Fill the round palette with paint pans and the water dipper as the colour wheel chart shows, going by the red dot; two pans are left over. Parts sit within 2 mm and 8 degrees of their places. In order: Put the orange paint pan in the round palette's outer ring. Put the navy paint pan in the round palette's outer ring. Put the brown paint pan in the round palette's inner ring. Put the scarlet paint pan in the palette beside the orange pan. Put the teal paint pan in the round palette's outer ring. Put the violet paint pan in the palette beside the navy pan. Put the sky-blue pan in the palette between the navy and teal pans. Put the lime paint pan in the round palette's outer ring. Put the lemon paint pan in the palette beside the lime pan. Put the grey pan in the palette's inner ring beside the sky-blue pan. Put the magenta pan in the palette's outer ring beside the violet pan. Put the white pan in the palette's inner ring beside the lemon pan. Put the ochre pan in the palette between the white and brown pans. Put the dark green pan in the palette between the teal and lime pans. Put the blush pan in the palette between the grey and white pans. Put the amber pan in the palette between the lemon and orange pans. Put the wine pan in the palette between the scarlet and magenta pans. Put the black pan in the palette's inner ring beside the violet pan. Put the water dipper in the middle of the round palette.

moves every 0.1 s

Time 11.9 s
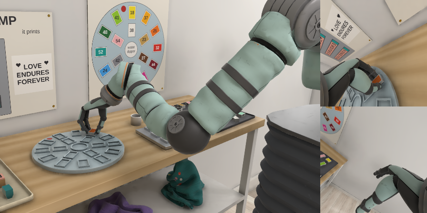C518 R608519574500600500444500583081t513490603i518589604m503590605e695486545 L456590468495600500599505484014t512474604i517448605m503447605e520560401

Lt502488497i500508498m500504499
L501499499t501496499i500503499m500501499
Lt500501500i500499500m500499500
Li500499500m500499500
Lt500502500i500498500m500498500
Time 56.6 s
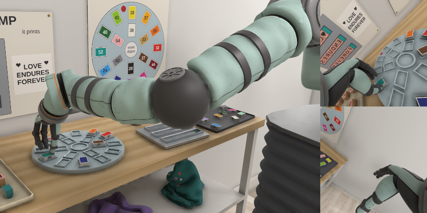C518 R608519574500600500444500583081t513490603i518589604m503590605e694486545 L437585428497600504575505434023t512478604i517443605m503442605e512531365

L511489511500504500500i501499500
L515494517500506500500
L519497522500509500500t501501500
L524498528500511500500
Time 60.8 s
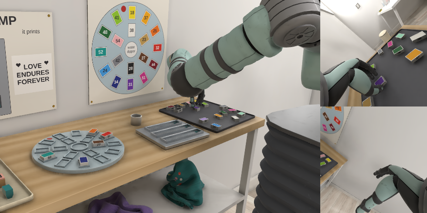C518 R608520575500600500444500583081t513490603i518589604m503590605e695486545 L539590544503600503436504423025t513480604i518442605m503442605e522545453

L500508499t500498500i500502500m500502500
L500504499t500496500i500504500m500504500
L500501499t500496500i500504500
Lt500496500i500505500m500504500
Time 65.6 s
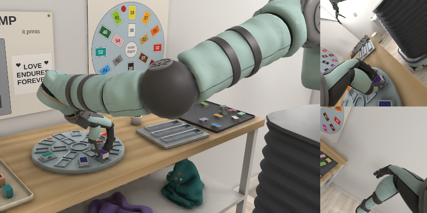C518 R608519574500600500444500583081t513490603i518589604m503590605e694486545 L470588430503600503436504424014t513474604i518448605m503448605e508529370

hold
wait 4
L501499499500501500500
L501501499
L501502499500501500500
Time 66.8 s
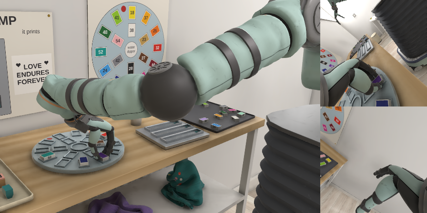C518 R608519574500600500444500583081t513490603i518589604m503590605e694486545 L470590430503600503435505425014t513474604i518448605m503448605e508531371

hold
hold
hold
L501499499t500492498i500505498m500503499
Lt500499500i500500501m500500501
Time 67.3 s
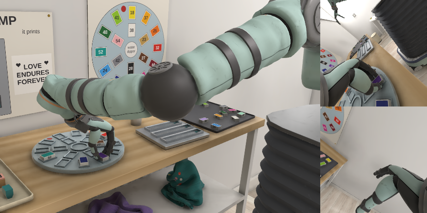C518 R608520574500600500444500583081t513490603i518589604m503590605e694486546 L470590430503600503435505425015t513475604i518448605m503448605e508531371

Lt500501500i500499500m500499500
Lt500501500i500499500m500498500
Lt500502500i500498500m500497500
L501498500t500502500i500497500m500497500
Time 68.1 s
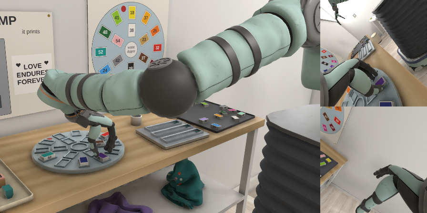C518 R607519574500600500444500583081t513490603i518589604m503590605e694486545 L471586430503600503435504425025t512480604i518442606m503443605e507529370

L510485507
L515489513
L522494519
L528497525
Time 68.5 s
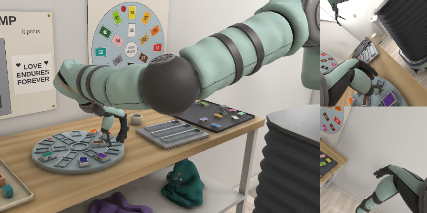C518 R608519574500600500444500583081t513490603i518589604m503590605e694486545 L479583437503600503435504424025t512480604i518442606m503442605e508527368

L535498531501501500500
L541498536
L546498540e500514510
L549498543500501500500e498517516
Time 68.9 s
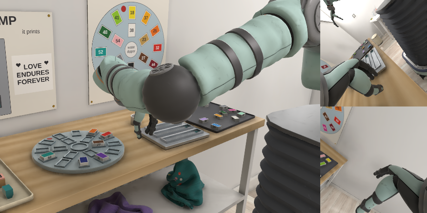C518 R608519574500600500444500583081t513490603i518589604m503590605e694486546 L498583453502600503434504425025t512480604i518442606m503442605e509531370

L550499545
L550499545501501499500
L550498545
L550498545e497524538
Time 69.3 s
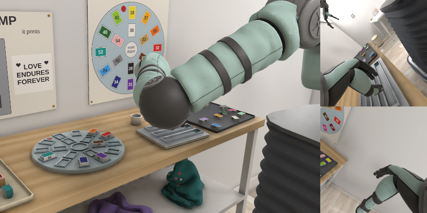C518 R608520574500600500444500583081t513490603i518589604m503590605e694486545 L521583472503600502433504426025t512480604i518442606m503442605e507539381

L549498544501501500500e500526542
L547498542e503524545
L543498538e505520543
L538498533e507517540
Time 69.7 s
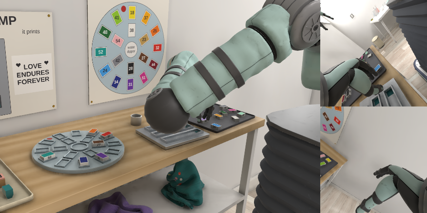C518 R608520575500600500444500583081t513490603i518589604m503590605e694486545 L541583489503600503432504427025t512480604i518442606m503442605e508549400

L531498527501501500500
L524500521
L517504515
L512507509
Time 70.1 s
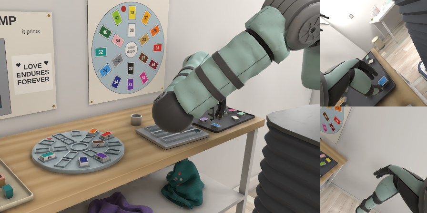C518 R608520575500600500444500583081t513490603i518589604m503590605e695486545 L551585498503600503431504427025t512480604i518442606m503442605e512553412

L506507504
L501505501
L501502499
hold
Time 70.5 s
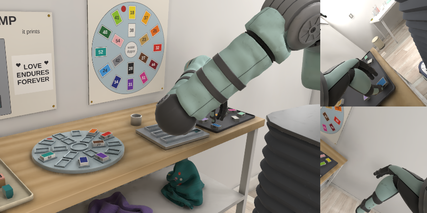C518 R608520574500600500444500583081t513490603i518589604m503590605e695486545 L552587499503600503431504427025t512480604i518442606m503442605e513555413

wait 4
L499499499
hold
hold
hold
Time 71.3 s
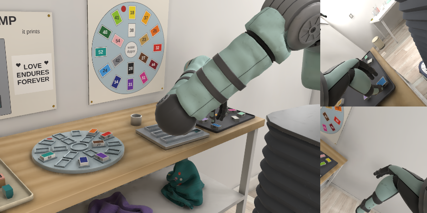C518 R608520574500600500444500583081t513490603i518589604m503590605e695486545 L552587499503600503431504427025t512480604i518442606m503442605e513555413

L500504499
L501509499500500499500
L501510499
L500508499t500497500i500504499m501502500
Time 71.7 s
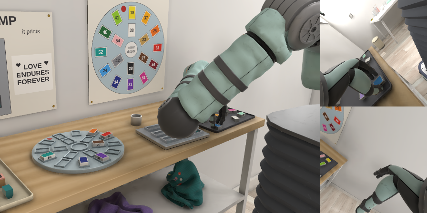C518 R608520574500600500444500583081t513490603i518589604m503590605e695486545 L552591499504600503431505427025t512479604i518442606m503442605e515557412

L500504500t500494500i500507499m501504500
L500501500i500506500
L500500499t500496500i500504500m500504500
Lt500501500i500499500m500504501
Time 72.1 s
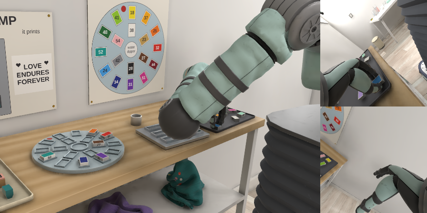C518 R608520574500600500444500583081t513490603i518589604m503590605e695486545 L552592499504600503432505427017t512476605i518447606m504446605e515557412

Lt500497499i500503499m500499500
Lt501490497i500507498m500501499
L500498499t502484495i499510497m500503498
L501495499t502483495i499511496m500505498
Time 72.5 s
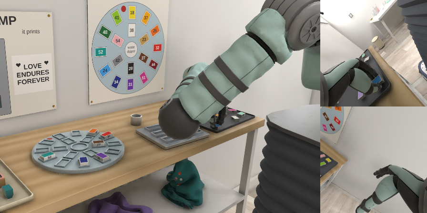C518 R608520575500600500444500583081t513490603i518589604m503590605e695486545 L552592499504600503432505427015t512474604i518448605m504446605e515557412

L501492499
L499486498t502485495e497497502
L498481497500499500500
L494480494500496500500
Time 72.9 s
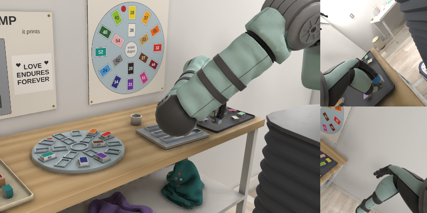C518 R608520575500600500444500583081t513490603i518589604m503590605e695486545 L551586498503600503433505426014t512474604i517448605m503447605e514555412

L488481490500493500500
L481487484500489500500
L475493479500485500500
L469496473500480500500e502495461
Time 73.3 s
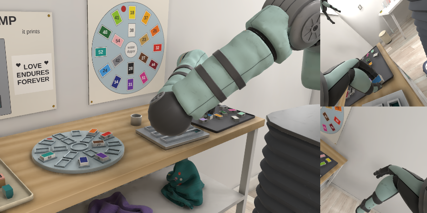C518 R608520575500600500444500583081t513490603i518589604m503590605e695486545 L541581491503600504449505414014t512474604i517448605m503447605e510551403

L463498468500476500500e506494455
L456499463500473500500e508489450
L450500459500470500500e512487448
L446500456500467500500e517487451
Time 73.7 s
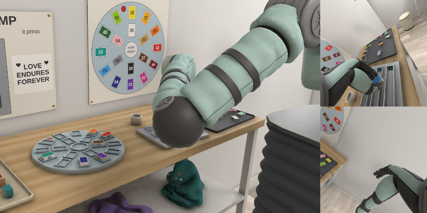C518 R608520574500600500444500583081t513490603i518589604m503590605e695486545 L520581475502600505490505401014t512474604i517448605m503447605e513547380

L444500455499465501500e520488456
L444499454499464501500e522491464
L444499454500465501500e522495471
L444500454500465501500e520499479
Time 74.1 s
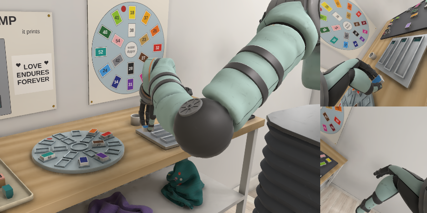C518 R608520574500600500444500583081t513490603i518589604m503590605e694486545 L494581456499600505542505410014t512474604i517448605m503447605e521542363

L444500454499465501500e516502487
L444500454499465501500e512504493
L445500455499465501500e507505499
L451500459499468501500e502506503
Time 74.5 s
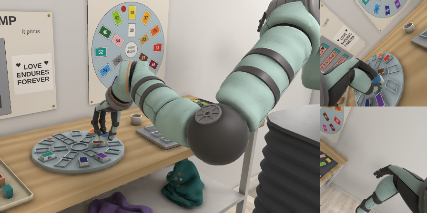C518 R608519574500600500444500583081t513490603i518589604m503590605e694486546 L468581438497600504582504443014t512474604i517448605m503447605e526543359

L457499463499472501500e498506506
L463499469499477501500
L469500475499480501500
L477503480499484501500
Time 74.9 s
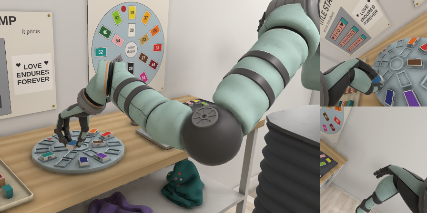C518 R608519574500600500444500583081t513490603i518589604m503590605e694486546 L452581425496600502596504473014t512474604i517448605m503447605e525544361

L483505485499489501500
L490510491500493500500
L495513495500496500500
L499511498
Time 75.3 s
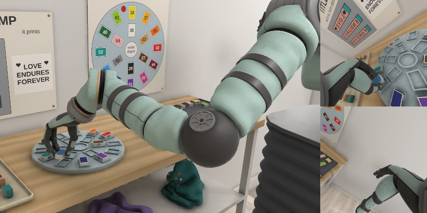C518 R608520574500600500444500583081t513490603i518589604m503590605e694486546 L447586422496600501598504482014t512474604i517448605m503447605e524547364

L501507499
L501503499
hold
L501498500
hold
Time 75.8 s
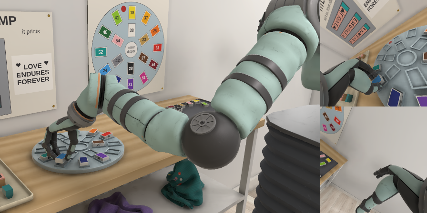C518 R608519574500600500444500583081t513490603i518589604m503590605e694486546 L447588422496600501598504482014t512474604i517448605m503447605e525547364

hold
Lt501485496m500505498
hold
L501498500
hold
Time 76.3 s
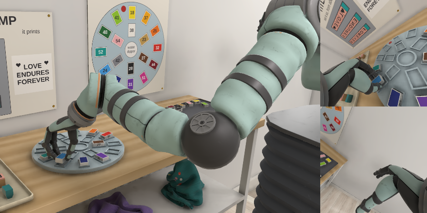C518 R608520574500600500444500583081t513490603i518589604m503590605e694486546 L447588422496600501598504482014t512474605i517448605m503447605e525547364

hold
L502500500501498500500
L502501500502497499500
L501502500
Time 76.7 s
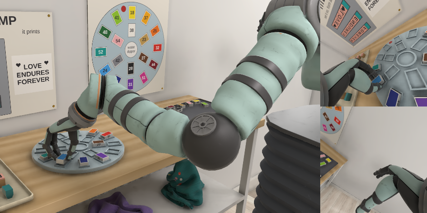C518 R608520574500600500444500583081t513490603i518589604m503590605e694486546 L448589422497600503599504485014t512474605i517448605m503447605e525548365

L501503500
L501503499
L501502499
hold
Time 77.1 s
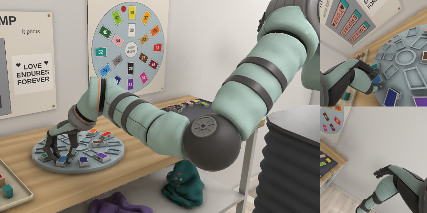C518 R608519574500600500444500583081t513490603i518589604m503590605e694486546 L448590422497600503599504485014t512474605i517448605m503447605e526549365

L501500500
hold
hold
Lt501492498i500505499m500502499
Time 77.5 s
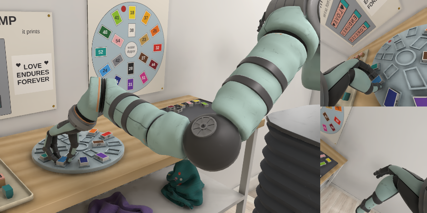C518 R608520574500600500444500583081t513490603i518589604m503590605e694486546 L448590422497600503599504485014t512474605i517448605m503447604e525549365

L501499499t500499500i500500501m500500501
Lt500501500i500499500m500499500
Lt500502500i500499499m500498500
Lt500502500i500498499m500497500
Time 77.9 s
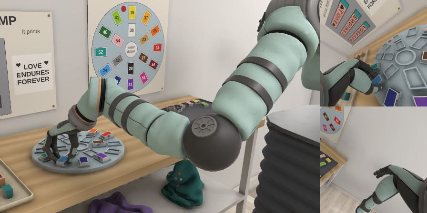C518 R608520574500600500444500583081t513490603i518589604m503590605e694486546 L448590422497600503599504485018t512477605i518446605m503446604e526549365

L501498500t500503500i500497500m500497500
L501495500t500504499i500497500m500495500
L501491500m500497500
L502483500t501501500m500499501
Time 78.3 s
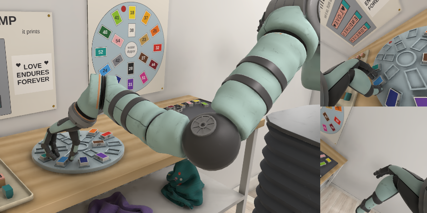C518 R608520574500600500444500583081t513490603i518589604m503590605e694486546 L448588422497600502599504485025t512480604i518443605m503442604e525548365

L503475502501501500500i500499500
L505468506500504500500
L508462511500506500500
L512459516500508500500
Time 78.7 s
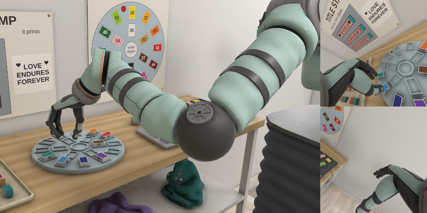C518 R608519574500600500444500583081t513490603i518589604m503590605e694486546 L451573426497600503598504478025t512480605i518442605m503442605e522543363

L515460520500511500500
L519466526500514500500
L522472530500516500500
L525481535500518500500
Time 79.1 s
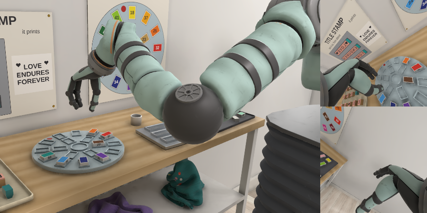C518 R608519574500600500444500583081t513490603i518589604m503590605e694486546 L460560438496600503590505457025t513480605i518442605m503442605e517537363

L528488541500521499500
L532494546500524499500
L535497550501526500500e487504521
L537498553501528500500e485507528
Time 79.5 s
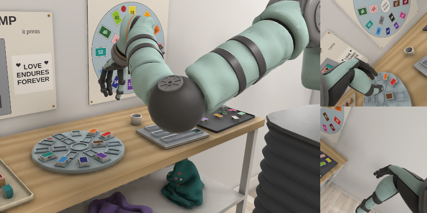C518 R608519574500600500444500583081t513490603i518589604m503590605e694486546 L475558459498600504569504427025t513480605i518442605m503442605e511535370

L540498556501530499500e483507534
L540499557501530499500e482507540
L540499558501530500500e484509545
L540498558501530500500e487510551
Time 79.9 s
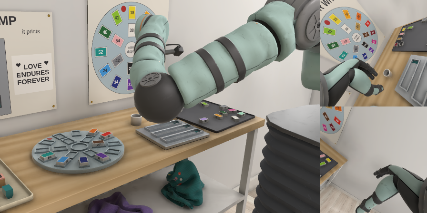C518 R608520574500600500444500583081t513490603i518589604m503590605e694486546 L493558483499600504529504404025t513480605i518442605m503442605e504538387

L541498558501531499500e490510556
L541498557501530499500e495509559
L540498557501530500500e499507562
L540498558501530500500e504503565
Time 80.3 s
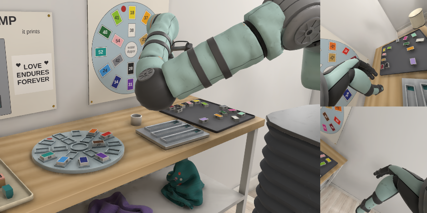C518 R608520574500600500444500583081t513490603i518589604m503590605e694486545 L512558508501600503484503401025t513480605i518442605m503442605e502541413

L541498557501530500500e509500566
L540498556502529500500e514496565
L538498554502528500500e519493564
L536498550501526500500
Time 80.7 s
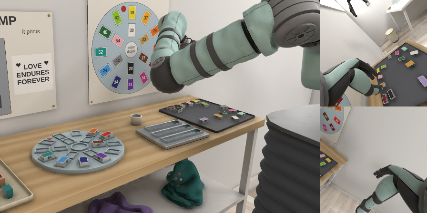C518 R608520575500600500444500583081t513490603i518589604m503590605e695486545 L529558532503600502443504418025t513480605i518442605m503442605e509540441

L533498545501523500500
L528498539502521500500
L525498534502518501500
L522498529501515501500
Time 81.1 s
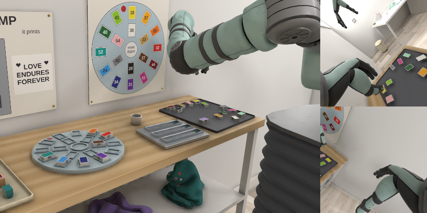C518 R608520575500600500444500583081t513490603i518589604m503590605e695486545 L542558549504600502421504439025t513480605i518442605m503442605e520532463

L519499525501513501500
L515499520501511500500
L511498514501508500500
L508498509501505501500
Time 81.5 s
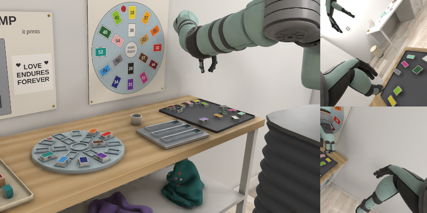C518 R608520575500600500444500583081t513490603i518589604m503590605e695486545 L548558557504600502413505452025t513480605i518442605m503442605e531523475

L505498504501503501500
hold
hold
L500499498
hold
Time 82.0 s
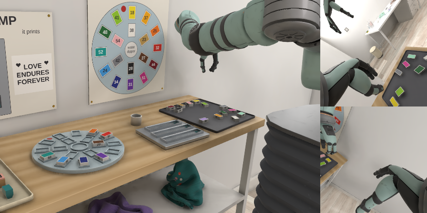C518 R608520575500600500444500583081t513490603i518589604m503590605e695486545 L549558558504600502412504453025t513480605i518442605m503442605e533521477

R500499499 L500499498
R500504499e498504501 L500504498e503504503
R499512499e498510502 L500512498e502516504
R499519499e498515503 L500520499499500499500e500525504
